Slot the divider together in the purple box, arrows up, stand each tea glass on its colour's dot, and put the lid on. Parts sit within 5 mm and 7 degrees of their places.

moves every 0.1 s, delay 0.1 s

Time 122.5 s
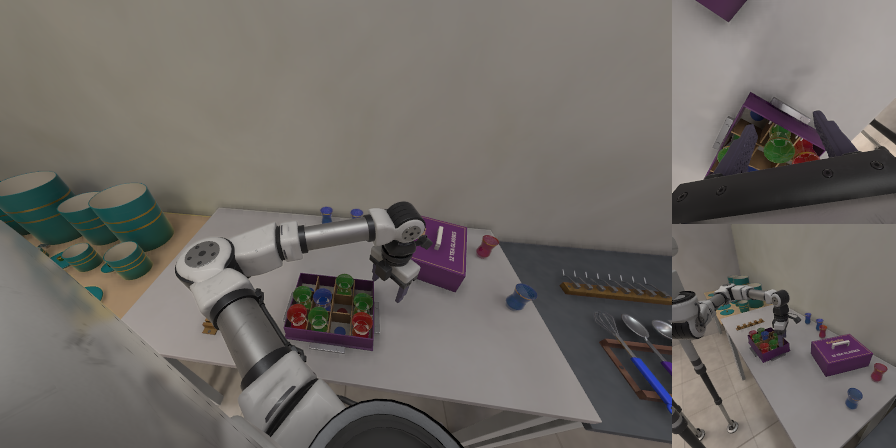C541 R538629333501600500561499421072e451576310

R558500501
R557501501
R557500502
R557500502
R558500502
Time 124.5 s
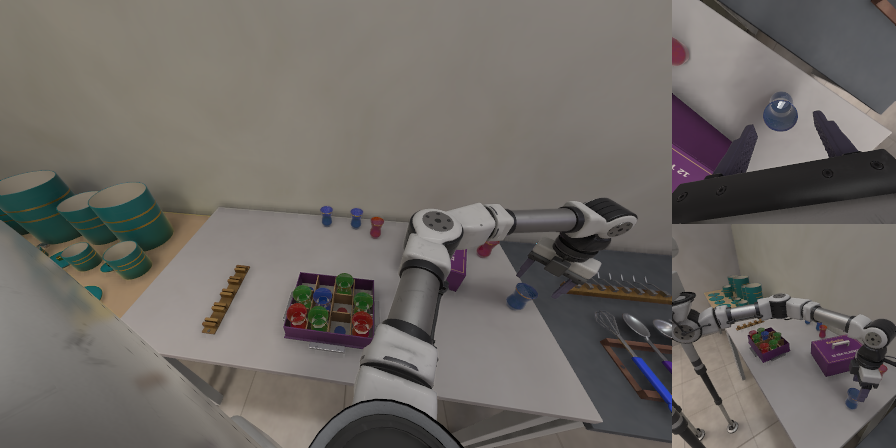C541 R636628335500600500561499421072e547572324

hold
R498510501
R496519501
R496526501
R498525501
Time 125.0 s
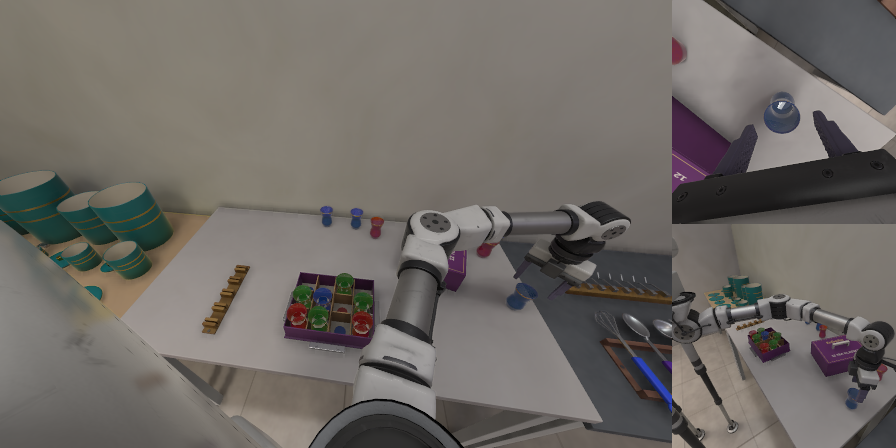C541 R635632336501600500561499421072e546574324

R499523501
R500518501
R500511500
Re499505500
R500500500
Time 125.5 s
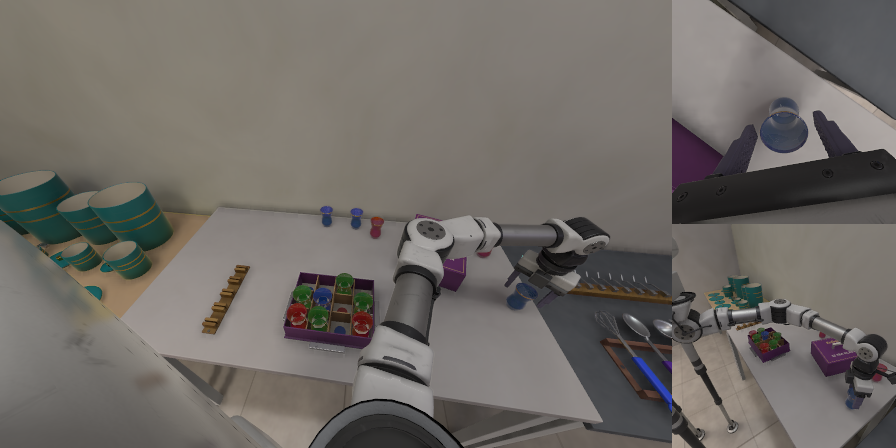C541 R635642336501600500561499421072e545579324

R500499500501501500472
hold
R500500500500500500500
hold
hold
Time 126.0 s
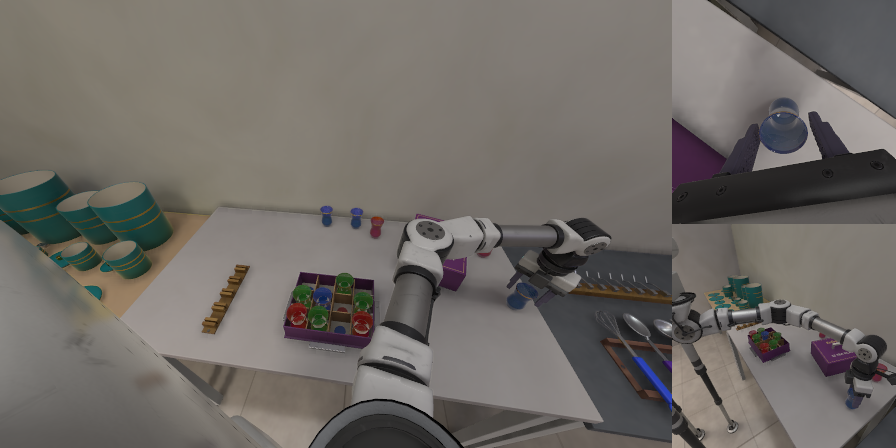C541 R635642336501600501560500420054e545579325

hold
hold
R500500500500500500494
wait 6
R500491500
R498480500
R489470498
R477468496
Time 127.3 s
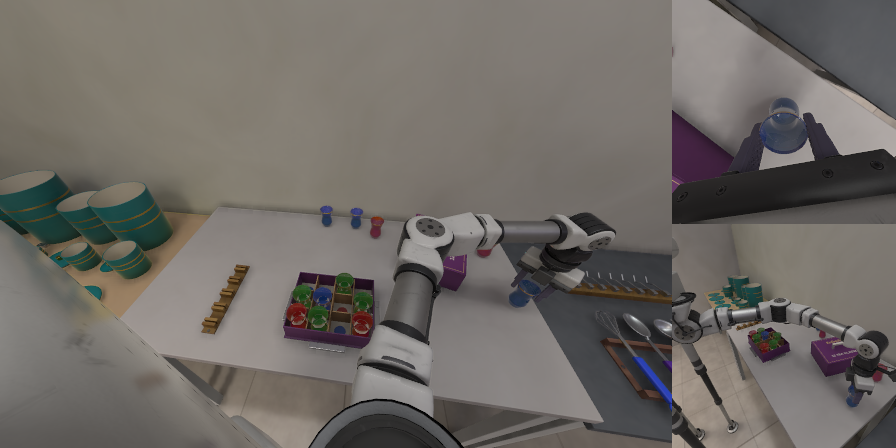C541 R634637336501600500561500421048e545577325

R461475494
R450485493
R444492492e446498512
R443493491499500501500e446500509
R443493491
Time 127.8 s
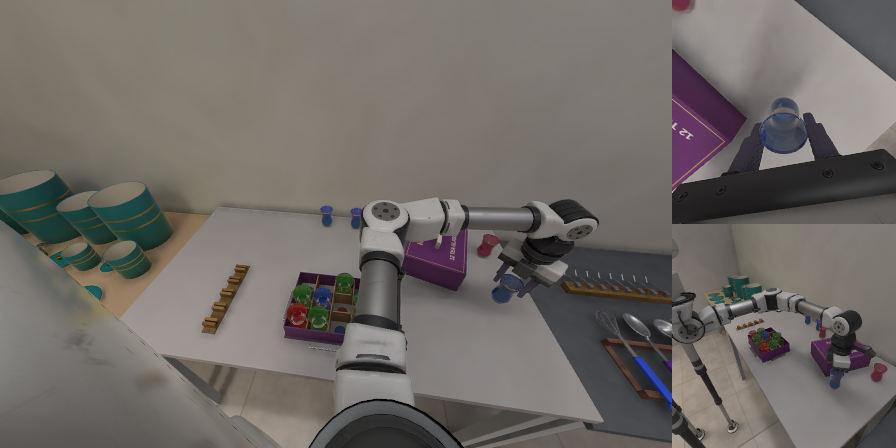C541 R613627333501600501561500421048e525572330

R444492491
R444494491
R444492491
R443492491
R443492491
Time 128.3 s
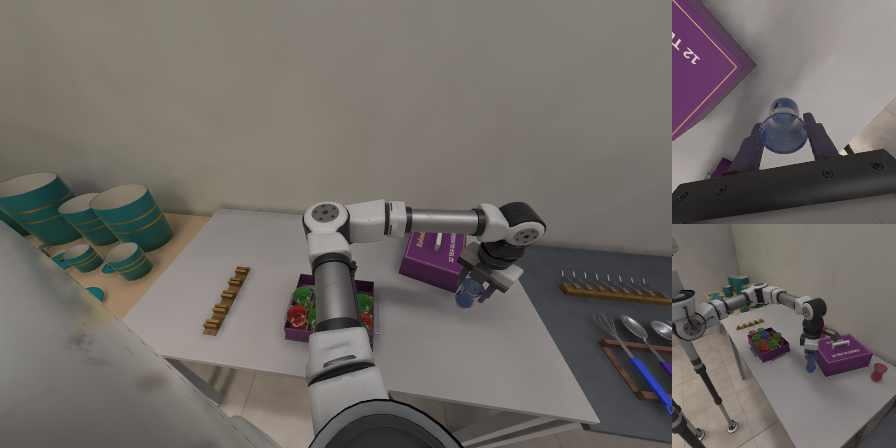C541 R585625328501600501561500420048e497573331

R444492492
R444491491499500501500e446500480
R444492491e446502476
R444492491e446503472
R444491492e449504469
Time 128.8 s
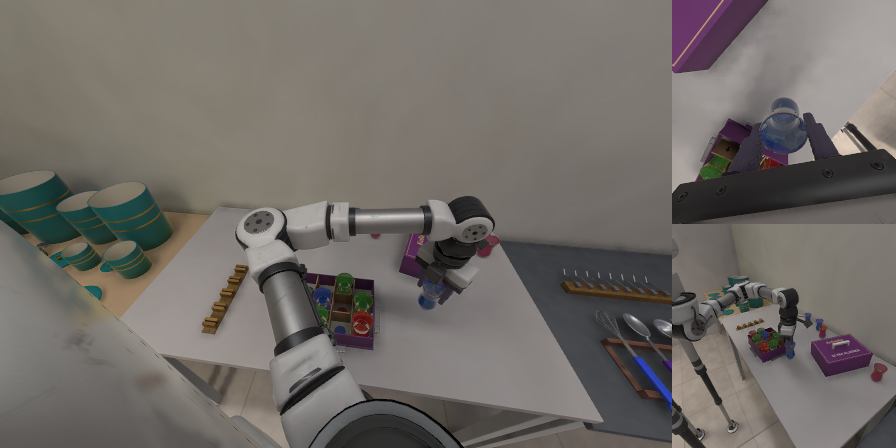C541 R557618324501600500561500421048e469570322

R444493492e448504464
R444495491e449494457
R444497491e449487450
R444498491e454493447
R445499492
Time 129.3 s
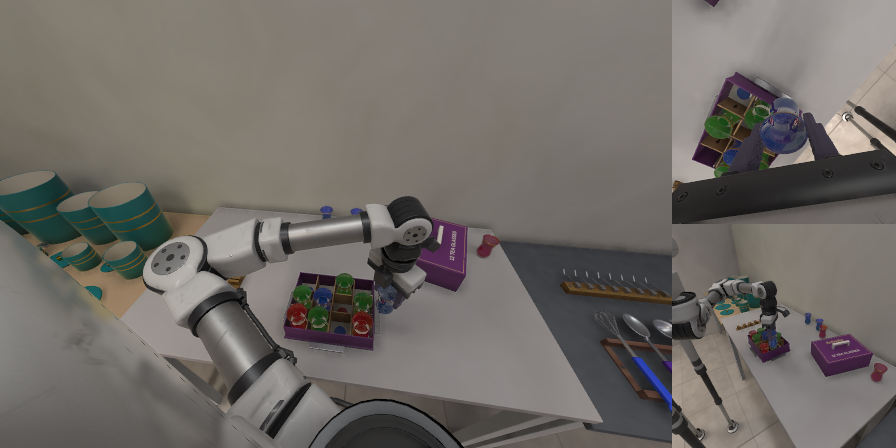C541 R528616320501600501561500420048e443570302

R448501492
R452501493e471501447
R463500495e480489456
R476500496e489487470
R489500498
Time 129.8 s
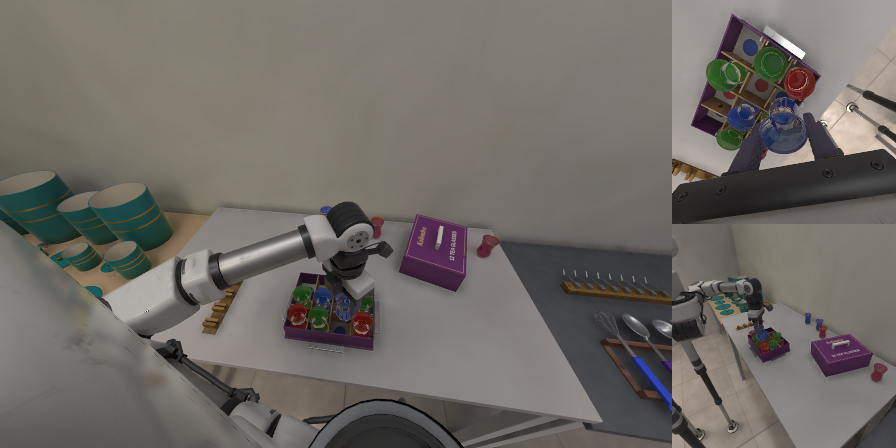C541 R505617317501600501561500420048e426570276

R496500499499500500500
hold
hold
hold
R500509501
